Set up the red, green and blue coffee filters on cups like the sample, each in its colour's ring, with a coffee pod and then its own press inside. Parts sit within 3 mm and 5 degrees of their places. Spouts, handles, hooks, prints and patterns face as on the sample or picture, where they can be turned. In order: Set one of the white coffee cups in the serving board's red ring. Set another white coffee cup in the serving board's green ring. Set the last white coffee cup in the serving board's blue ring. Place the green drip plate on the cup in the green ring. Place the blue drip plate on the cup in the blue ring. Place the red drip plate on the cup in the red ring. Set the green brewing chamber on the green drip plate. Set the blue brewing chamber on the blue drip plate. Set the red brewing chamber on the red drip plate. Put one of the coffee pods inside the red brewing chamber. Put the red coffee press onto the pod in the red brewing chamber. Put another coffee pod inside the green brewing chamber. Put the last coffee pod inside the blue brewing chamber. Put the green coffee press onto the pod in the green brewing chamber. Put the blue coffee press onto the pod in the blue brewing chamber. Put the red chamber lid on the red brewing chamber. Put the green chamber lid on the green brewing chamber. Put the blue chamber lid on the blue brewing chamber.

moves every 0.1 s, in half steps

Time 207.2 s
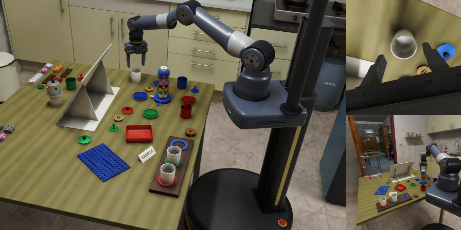C534 R463733705499600500591501541070e527642660

R501496496
hold
hold
hold
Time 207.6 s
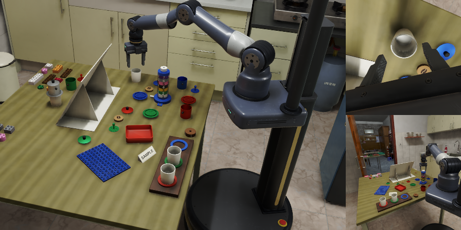C534 R462732705499600500591501541070e527641660

R504514499500500500506
R504532499
R502542500
R502544500
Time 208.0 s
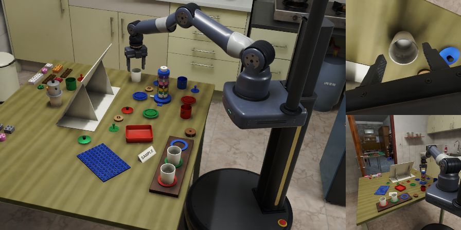C534 R463739705499600500591501541070e526645661

R504536499
R502526500
R500510500
R502502498
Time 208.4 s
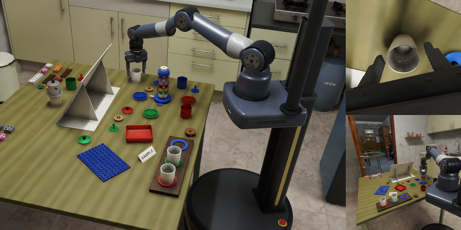C534 R463745705499600500591501541076e525649661

hold
hold
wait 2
R502498500500500500477
hold
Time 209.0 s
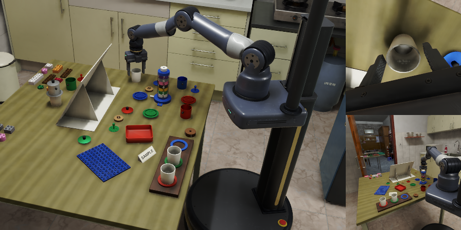C534 R463745705499600500591501541067e525649661

hold
hold
hold
hold
R502486498
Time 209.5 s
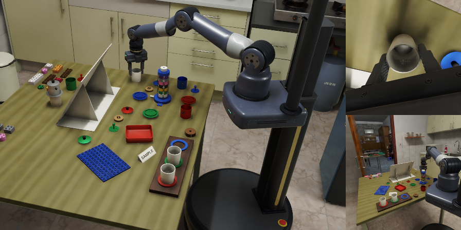C534 R463745705499600500591501541055e525649661

R502468498
R505446485502492500500
R511430459500482500500
R520434430500474500500
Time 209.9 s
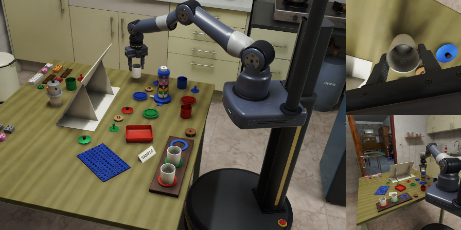C534 R464735701500600500588500547055e526638658

R525454409500472500500
R527474400500472500500
R528482396500472500500
R528488394500472500500
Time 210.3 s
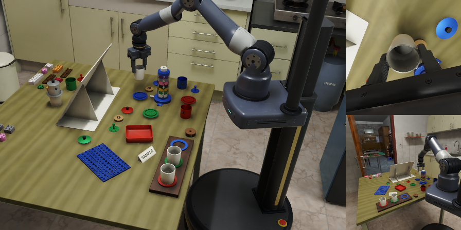C534 R469728679499600500576500565055e529619647

R528494396500472500500
R531498397498470498500
R532498395498470498500
R532498395500472500500
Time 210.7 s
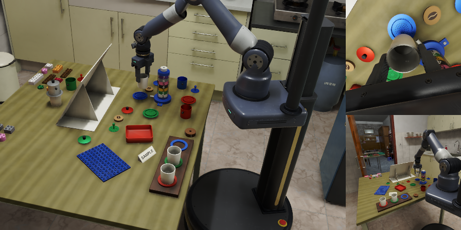C534 R475728656500600500560500580055e531610635

R535498396500472500500
R537498398500472500500
R537498400498472500500
R541498399498472498500
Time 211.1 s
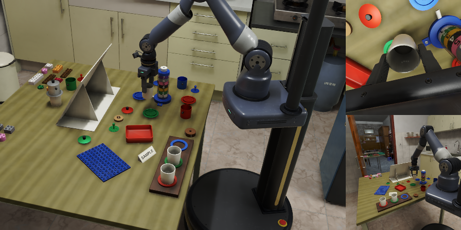C534 R483728633499600500541500591055e534603623

R542498401500472498500
R544498402500472500500
R546498402498470500500
R548500403498470500500
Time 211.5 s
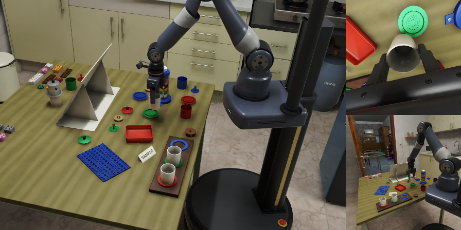C534 R493728611500600500520500598055e538598611

R550498403500472500500
R553498406500472500500
R553500406498472500500
R555502406498472498500
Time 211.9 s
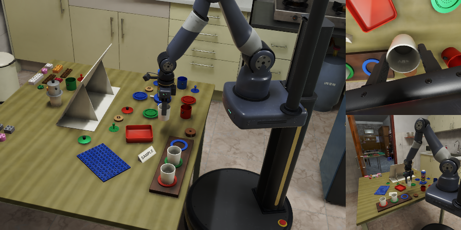C534 R504728590499600500498500600055e542595598

R553502406500472498500
R553504406500470500500
R552510409498472500500
R543516423498476498500
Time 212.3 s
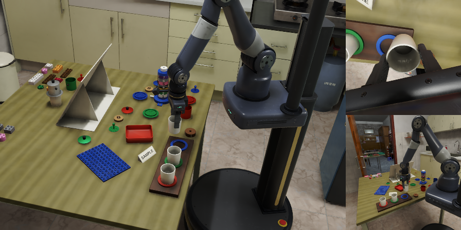C534 R516729569499600500477500597055e547594585

R532522448500482498500
R516518472500490500500
R506508490498496500500
hold
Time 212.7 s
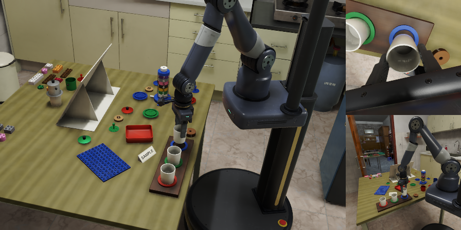C534 R520733561500600500468500595055e548597578

hold
hold
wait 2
R501500504
hold
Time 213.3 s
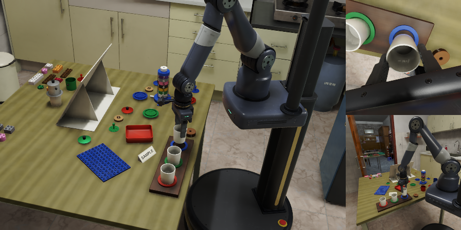C534 R520733561500600500468500595055e547597579

hold
R500498502
hold
R500500502
R500510502
R502520502
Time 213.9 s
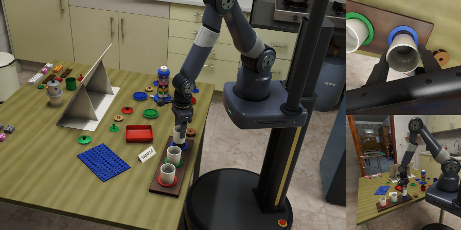C534 R520734562500600500468500595055e547598578

R502526502
R500524502
R500520502
R500516500
